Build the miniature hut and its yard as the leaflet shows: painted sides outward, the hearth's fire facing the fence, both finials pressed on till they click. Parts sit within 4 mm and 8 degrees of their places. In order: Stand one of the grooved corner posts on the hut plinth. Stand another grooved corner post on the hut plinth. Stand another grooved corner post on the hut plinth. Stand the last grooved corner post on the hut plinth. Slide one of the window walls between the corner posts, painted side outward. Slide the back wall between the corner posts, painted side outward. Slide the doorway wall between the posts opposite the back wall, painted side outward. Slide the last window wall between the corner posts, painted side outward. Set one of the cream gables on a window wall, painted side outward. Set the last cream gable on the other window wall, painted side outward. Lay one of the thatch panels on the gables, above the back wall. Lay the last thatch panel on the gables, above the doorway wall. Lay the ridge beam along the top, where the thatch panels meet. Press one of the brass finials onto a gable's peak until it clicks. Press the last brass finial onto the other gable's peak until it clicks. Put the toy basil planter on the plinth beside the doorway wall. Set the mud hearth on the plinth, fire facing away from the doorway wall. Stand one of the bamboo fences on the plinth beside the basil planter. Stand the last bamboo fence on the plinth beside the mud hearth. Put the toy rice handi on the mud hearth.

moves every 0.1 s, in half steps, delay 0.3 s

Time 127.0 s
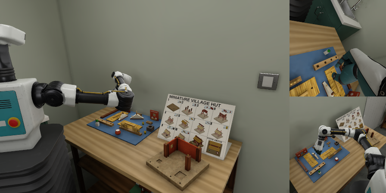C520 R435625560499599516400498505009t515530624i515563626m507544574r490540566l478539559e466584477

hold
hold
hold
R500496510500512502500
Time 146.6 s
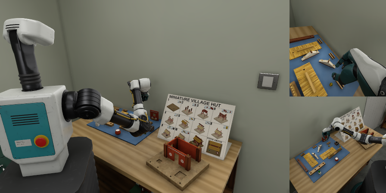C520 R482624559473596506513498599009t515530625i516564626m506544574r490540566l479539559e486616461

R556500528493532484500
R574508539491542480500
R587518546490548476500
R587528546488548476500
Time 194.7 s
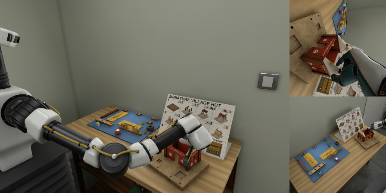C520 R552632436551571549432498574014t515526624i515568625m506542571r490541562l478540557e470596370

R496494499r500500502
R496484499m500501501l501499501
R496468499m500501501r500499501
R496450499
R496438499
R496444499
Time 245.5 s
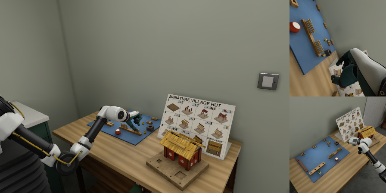C520 R480635494546588514515477596018t515523624i515568625m506544573r490540565l479539559e405631413

R441516557484480501500
R456510541490486500500
R471506527494490501500
R486502512
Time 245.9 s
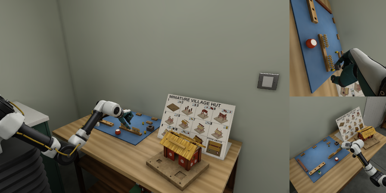C520 R466639509543590510498490599021t515522625i515572626m506543574r490540566l479539560e396632431

hold
hold
hold
hold
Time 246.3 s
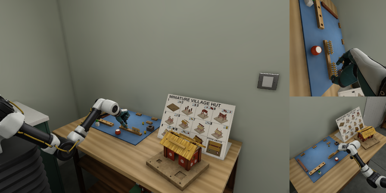C520 R461641514542590509492494600022t515521625i515572626m506543574r490540566l479539560e392630438

R498498500
R500498500
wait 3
B502500503
B510499511
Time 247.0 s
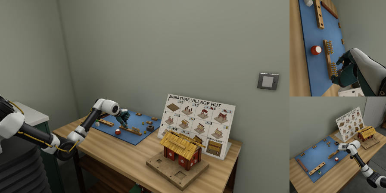C520 R462641514542590509492494600022t515521625i515572626m506543574r490540566l479539560e392630438

B520497522
B529496533
B537496541
B541496546
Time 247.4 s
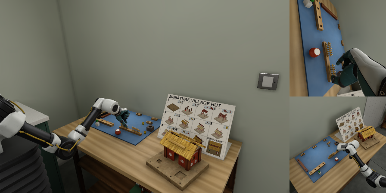C520 R461640518542590510490493599022t515521625i515572626m506543574r490540566l479539560e393630440

B542496548
B541497546
B536497541
B529497533
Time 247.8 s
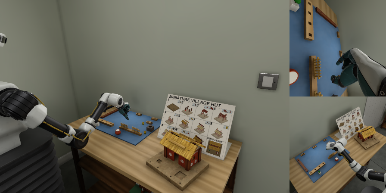C520 R460642548540590515478494597022t515521625i515572626m506543574r490540566l479539560e401630460

B519498523
B509499511
hold
hold
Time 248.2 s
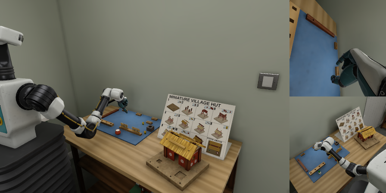C520 R454642575538590519467494594022t515521625i515572626m506543574r490540566l479539560e406630482

hold
hold
hold
hold
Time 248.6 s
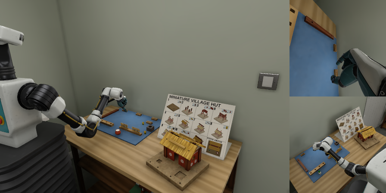C520 R453641576538590520466494594022t515521625i515572626m506543574r490540566l479539560e406631485

hold
hold
hold
hold
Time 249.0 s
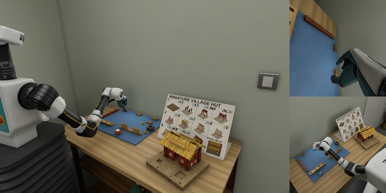C520 R453641577538590520466494594022t515521625i515572626m506543574r490540566l479539560e407630485

R486498510500494498500
R470500521500488498500
R449504538501480496500
R432510551501472494500
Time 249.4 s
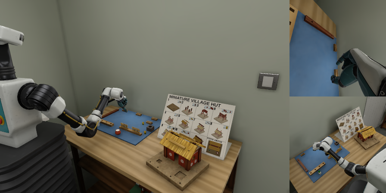C520 R453641577538590520466494594022t515521625i515572626m506543574r490540566l479539560e407630485

R425516560499468494500
R420518565499466494500
R420520565501466494500
R420520563501466494500
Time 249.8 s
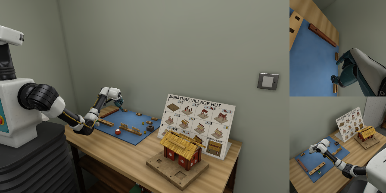C520 R443643585537589526452495587022t515521625i515572626m506543574r490540566l479539560e401629490

R422522562501466494500
R425522558501468494500
R437524548501474496500
R449522538501480496500
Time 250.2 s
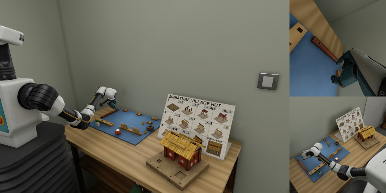C520 R427648599534588534433498574022t515521625i515572626m506543574r490540566l479539560e394624498

R470522523500488498500
R484520511502492498500
R494510501
hold
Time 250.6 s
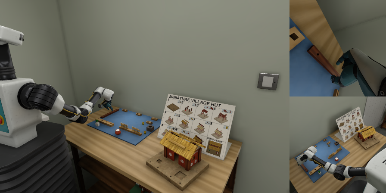C520 R416653608530587539421500561022t515521625i515572626m506543574r490540566l479539560e390617505

hold
hold
R498510500498502500500
R498524498
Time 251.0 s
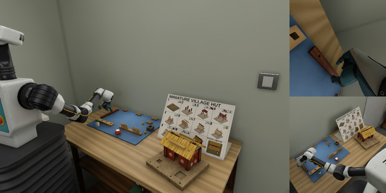C520 R415656609530586541420500559022t515521625i515572626m506543574r490540566l479539560e390616505

R498528498
R498522498
R498510500
hold
hold
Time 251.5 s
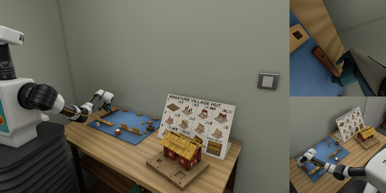C520 R415660609530587539420500560022t515521625i515572626m506543574r490540566l479539560e390616505

R496498497
hold
hold
Rt501506500i500494500
hold
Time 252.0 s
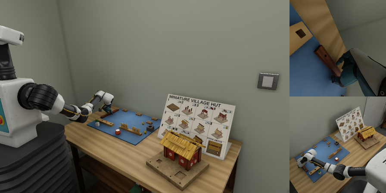C520 R415662609530587540420500560022t515521624i515572626m506543574r490540566l479539560e390616505

Ri500493500
Rt501505500i500493500
Rt501505500i500493500
Rt501505500i500493500
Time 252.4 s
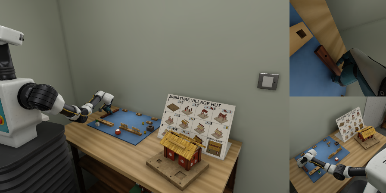C520 R415662609530587540420501560015t514525625i516568626m506543574r490540566l479539560e390616505

Rt501503499i500495498
Rt501507498i501491497m500500498r500500498l500500498
Rm500500497r500500497l501500497
Rt501505499i501492498
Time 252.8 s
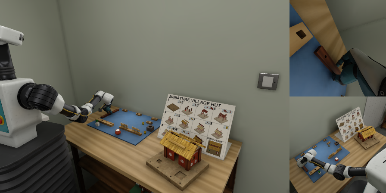C520 R414662609530587540420500560011t514527625i515564627m506543574r490540566l479539560e390616505

Rt501505499m500500497r500500497l501501497
Rt501504499i501493498m500500497r500500497
Rm500500497r500501498l500501498
R500494498t501505499i501492498m500500497r500501498
R503480496500502500500i501491498l500500499
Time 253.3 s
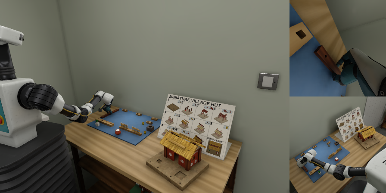C520 R414662609530587540420500560010t514528624i515563626m506544571r490540563l479539557e390616505

R508462489500504500500t501506499m500500498r499501498l500500499
R521444473500510502500m500500498l500501499
R537440454498516502500t501505499i501495499m500500499l500500499
R554440434496522501500
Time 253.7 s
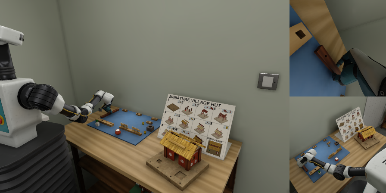C520 R415660609530587539421500561011t514528624i515563626m507544568r490541560l479540554e390616505

R564442424496526501500t500505499m500500501r500500501l500499501
R571444421496528501500t500506499i501494498
R571448419494530501500i501493498
R571452417494530501500t500507498i501492497m500500499r500500499l501501499
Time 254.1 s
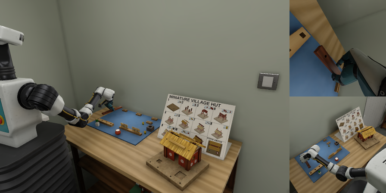C520 R424649599534588534428501570011t515527625i515563626m507544566r490541559l478541553e391622500

R574452415493530503500t501509498r500501498
R575454418494530501500m500500498
R575456418494530501500t501508498i501493498l500500499
R573458417496530501500r500500499
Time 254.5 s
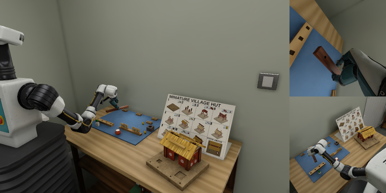C520 R438640582539589524443502582011t514527625i516562626m507544567r490541560l478541554e397627493

R574456415495530503500t501507499i501493499
R574458413493530503500t500505499i500495499m500500501
R574458415494530501500r500500501l501500501
R574460415494530501500m500500502r500500502
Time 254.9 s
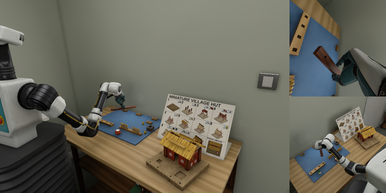C520 R454632565541590513461504592011t514528624i516562625m507544565r490542558l478541553e409630485

R576460416496530501500l501500502
R576460414496530501500
R574462415494530501500
R566466422494528501500
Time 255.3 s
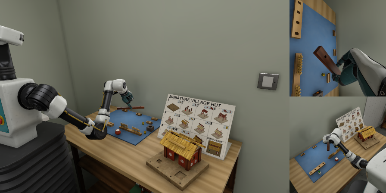C520 R469624548541591501481507598011t514527624i515562626m507544567r490542559l479541553e424628473

R558470433496526501500
R545478449498520502500
R530484467498512500500
R513492484
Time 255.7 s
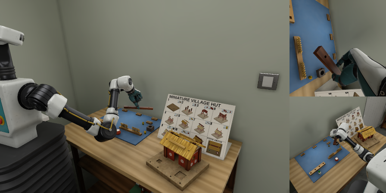C520 R484618531540591490501511599011t514527624i515562626m507544567r490542560l479541554e441620458

hold
hold
R496496499
hold
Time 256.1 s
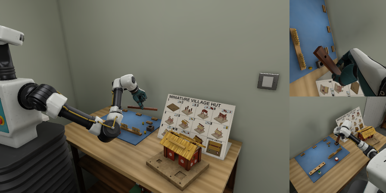C520 R489616525538591486508512599011t514527624i515562626m507544567r490542560l479541554e448614449

B500500495
B499500482
B499500464
B498500449
B498500441
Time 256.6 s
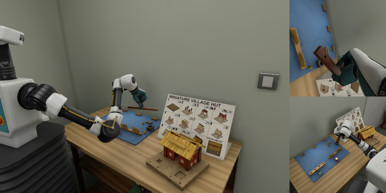C520 R490616524538591485509512599011t514527624i515562626m507544567r490542560l479541554e448614448

B498500441
B498501449
B499501465
B500500483
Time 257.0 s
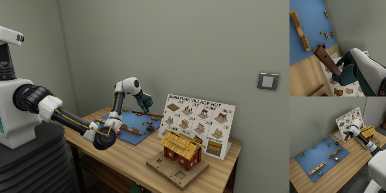C520 R499616498536591480524512596011t514527624i515562626m507544567r490542560l479541554e446614432

hold
hold
hold
hold
